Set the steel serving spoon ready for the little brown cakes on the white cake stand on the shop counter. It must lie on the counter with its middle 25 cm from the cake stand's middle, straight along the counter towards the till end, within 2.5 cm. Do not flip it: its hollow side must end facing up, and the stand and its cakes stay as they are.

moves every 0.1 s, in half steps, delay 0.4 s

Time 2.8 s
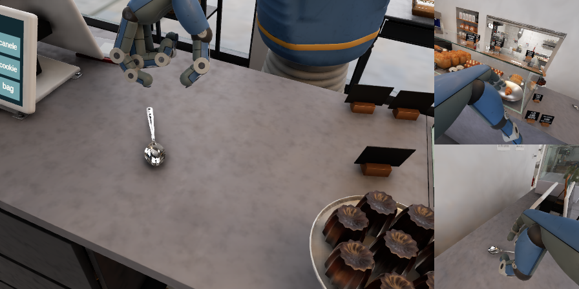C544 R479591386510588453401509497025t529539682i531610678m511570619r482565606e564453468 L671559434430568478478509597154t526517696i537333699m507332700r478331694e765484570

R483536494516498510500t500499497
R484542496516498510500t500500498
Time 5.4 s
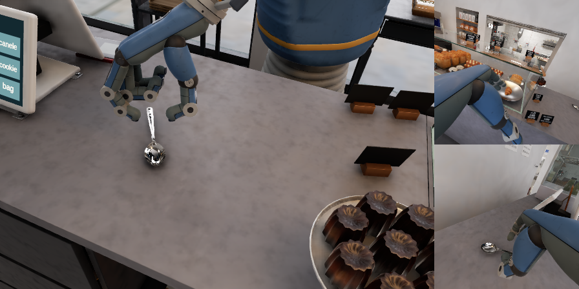C544 R473609384501595470400500496026t529539676i530612678m511570620r482565606e565468453 L671559434430568478478509597154t526517696i537333699m507332700r478331694e765483570

R494548486500502500500i500497500
R497542494t500501500
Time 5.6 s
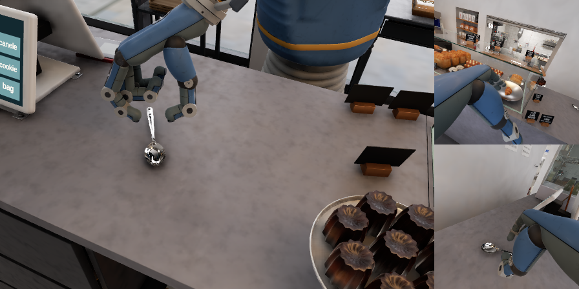C544 R472609383501595470400500496021t529542676i531608678m511570620r482565606e565468453 L671559434430568478478509597154t526517696i537333699m507332700r478331694e765483570

R500530500t500498500i500499500
R501520504t500501499i500497499m500500499r500500499
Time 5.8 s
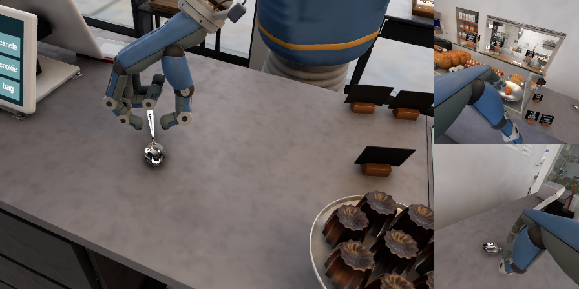C544 R472613381501595470400500496014t529547676i531603678m511570620r482565606e564471451 L671559434430568478478509597154t526517696i537333699m507332700r478331694e765484570

Rt500502500i500499500m499500500r500500501
Rt500503499i500497499m500500499r500500499
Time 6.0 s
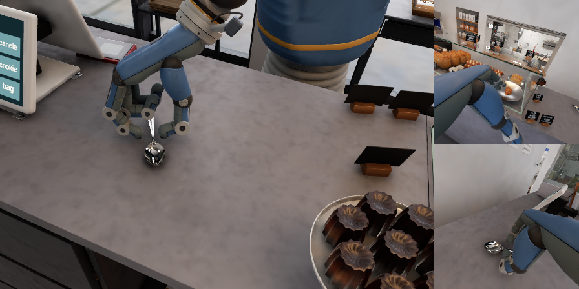C544 R471617379501596471400500497012t529548676i532601679m511570620r482565606e564475448 L671559434430568478478509597154t526517696i537333699m507332700r478331694e765484570

Rt500504499i500496499m500499495r500500495
Rr500500495
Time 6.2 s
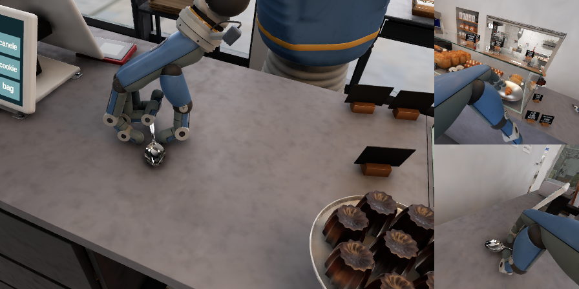C544 R471620379501596470400500497012t529547676i532601678m511570620r482565606e564478446 L671559434430568478478509597154t526517696i537333699m507332700r478331694e765484571

Rt500502500i500499500m500500495r500500495
Ri500502500m500500495r500500495
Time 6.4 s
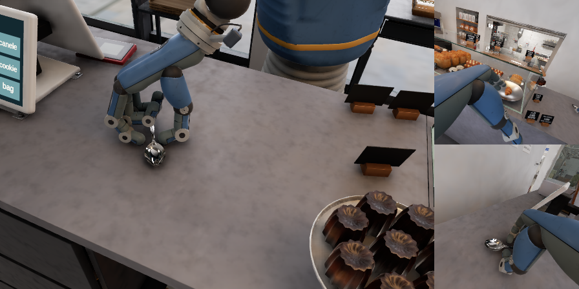C544 R471621379501595470400500497009t530549676i532599678m510570619r482565606e565479445 L671559434430568478478509597154t526517696i537333699m507332700r478331694e765484571

R500500503t500500501m500500495r500501496
R499504501t500499501i500502501m500501497
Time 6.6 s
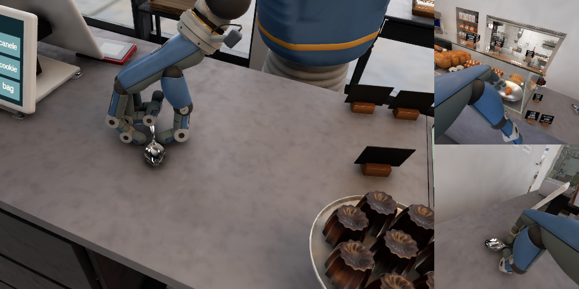C544 R471621379501595470400500497006t530551675i532597677m511569616r482565603e565479445 L671559434430568478478509597154t526517696i537333699m507332700r478331694e765484570

Rt499497501i499503501m500501509r500499509
Rr500499509
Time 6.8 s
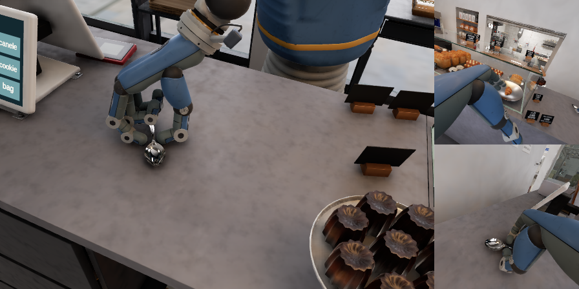C544 R471621379501596470400500497005t530552675i532597677m511570612r482565599e565479445 L671559434430568478478509597154t526517696i537333699m507332700r478331694e765484570

Rt499497502m500500508
Rt499496502i499503502
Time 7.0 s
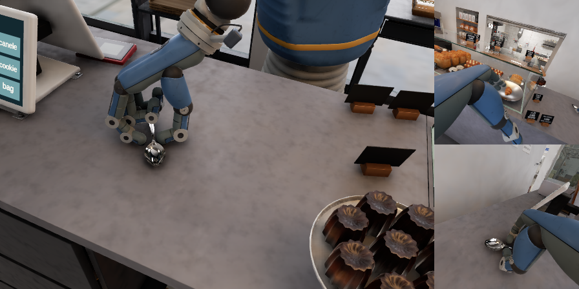C544 R471621379501595470400500497005t530552675i532598677m511569610r482565597e565479445 L671559434430568478478509597154t526517696i537333699m507332700r478331694e765484570

Ri499503502r500500501
Ri499503502
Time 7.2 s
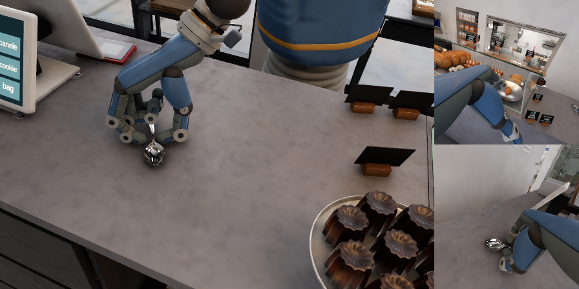C544 R471621379501595470400500497006t530552675i532598677m511570615r482564603e565480445 L671559434430568478478509597154t526517696i537333699m507332700r478331694e765484570

Rt500502502i500498502
R501502501t500504501i500497501
R501500501i500496501
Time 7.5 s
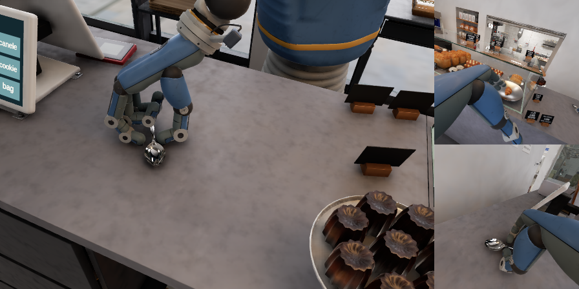C544 R471621379501595470400500497007t529551675i532599678m511570619r482564607e565480445 L671559434430568478478509597154t526517696i537333699m507332700r478331694e765483570

Rt500504500i501495500
Ri501495500
Rt500502500i501495500
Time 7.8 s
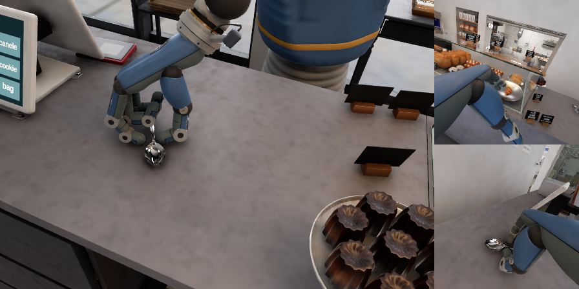C544 R471621379501595470400500497006t530552676i532598678m511570619r482564607e565480445 L671559434430568478478509597154t526517696i537333699m507332700r478331694e765483570

R500500503t500502500i500495500
Rt500503500i500496500
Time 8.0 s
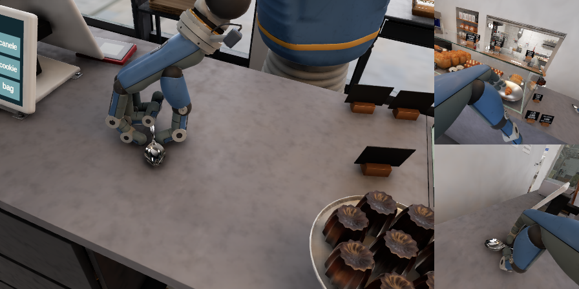C544 R471621379501595470400500497001t530555676i532595678m511570619r482564607e565479445 L671559434430568478478509597154t526517696i537333699m507332700r478331694e765484570

Ri500496500
Rt499503500i500496500
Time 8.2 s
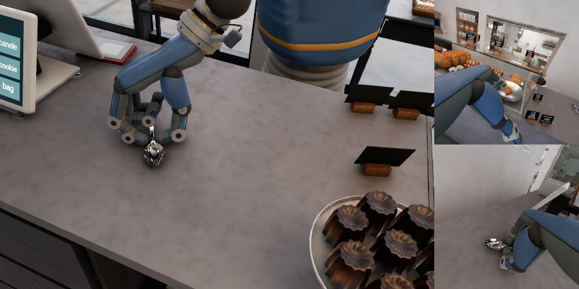C544 R471621379501596470400500497000t530556676i533593678m511570620r482564607e565479445 L671559434430568478478509597154t526517696i537333699m507332700r478331694e765483570

Rt500499500i500501500
R500494503t500501499i500499499m500500499r500500498
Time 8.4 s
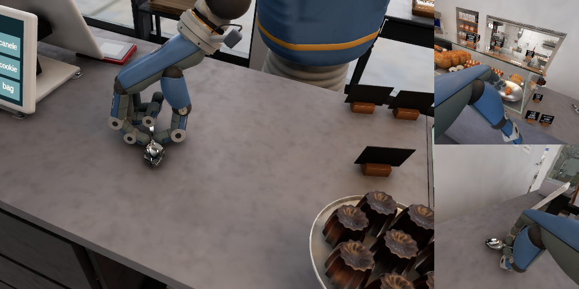C544 R471621379501595470400500497000t530557675i533590678m511570619r482564607e565479445 L671559434430568478478509597154t526517696i537333699m507332700r478331694e765483570

R500486503t500503499i500497498m500499495r500500495
R500476503i501496498
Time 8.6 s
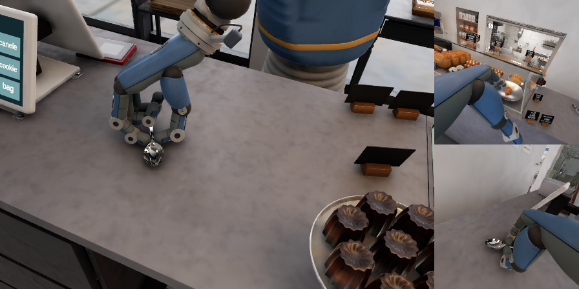C544 R471621379501595470400500497000t530559676i533588679m511570619r482564607e565479445 L671559434430568478478509597154t526517696i537333699m507332700r478331694e765484570

R500466503i500498499m500499495r500500495
R501458504t500501500i500499500m500500495r500500495
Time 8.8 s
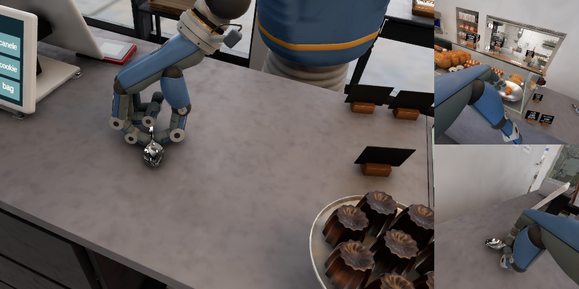C544 R471621379501595470400500497000t530559675i533588678m511570620r482564607e565479445 L671559434430568478478509597154t526517696i537333699m507332700r478331694e765484570

R501456504m500500495
R500458503m500501496r500502497
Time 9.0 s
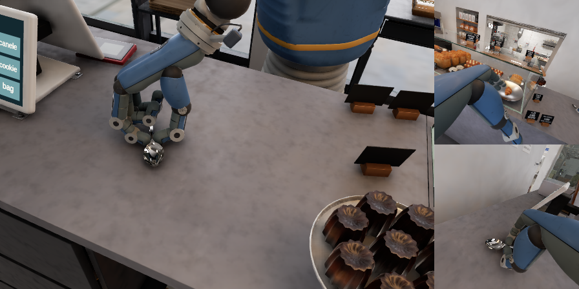C544 R471620379501596470400500497000t530559675i533587678m511569616r482565603e565479445 L671559434430568478478509597154t526517696i537333699m507332700r478331694e765484570

R500466503
R500478503
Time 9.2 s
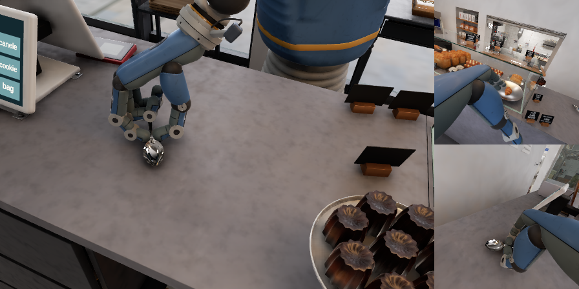C544 R471617379501596470400500497000t530559675i533587678m511569613r482565599e564476447 L671559434430568478478509597154t526517696i537333699m507332700r478331694e765483570

hold
hold
